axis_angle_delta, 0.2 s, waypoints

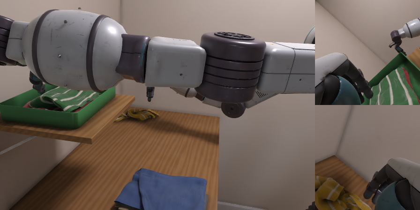R 853 -548 167, 10 -2 -99, 25 -97 4, 45, tips 21 25 154, 30 91 155, 6 91 155. L 938 320 460, 29 -44 -85, -4 88 -47, 22, tips 22 -37 153, 30 -79 154, 6 -80 154. Base. Camera 468 974 669, 20 -92 -33, -97 -23 4

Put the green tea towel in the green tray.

right position: 0.0 0.1 0.1; gripper: 4.5; thumb: 0.0 0.0 0.0; index: 0.0 -0.1 0.0; middle: 0.0 -0.1 0.0
left position: -2.1 0.4 3.1; gripper: 2.3; thumb: 0.0 -0.1 0.1; index: 0.0 0.0 0.0; middle: 0.0 -0.1 0.1
base: 0.0 0.0 0.0
